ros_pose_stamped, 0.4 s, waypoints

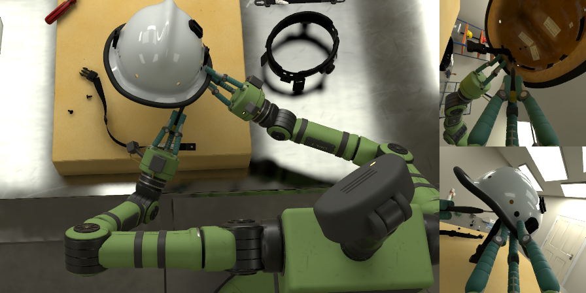R 513 262 1161, 39 81 44, 23 -55 80, 18. L 416 331 1141, 82 -41 39, 15 83 55, 10. Camera -249 333 2586, 38 -6 -92, -5 -100 4
right_pose: {position: {x: 0.5132, y: 0.2620, z: 1.1607}, orientation: {x: -0.234, y: -0.475, z: -0.848, w: 0.006}}
right_gripper: {position: 0.0181}
left_pose: {position: {x: 0.4159, y: 0.3308, z: 1.1415}, orientation: {x: 0.286, y: 0.470, z: 0.074, w: 0.832}}
left_gripper: {position: 0.0095}

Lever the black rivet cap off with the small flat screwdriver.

right_pose: {position: {x: 0.5119, y: 0.2619, z: 1.1630}, orientation: {x: -0.230, y: -0.468, z: -0.853, w: 0.004}}
right_gripper: {position: 0.0000}
left_pose: {position: {x: 0.4157, y: 0.3287, z: 1.1421}, orientation: {x: 0.364, y: 0.414, z: 0.224, w: 0.804}}
left_gripper: {position: 0.0004}
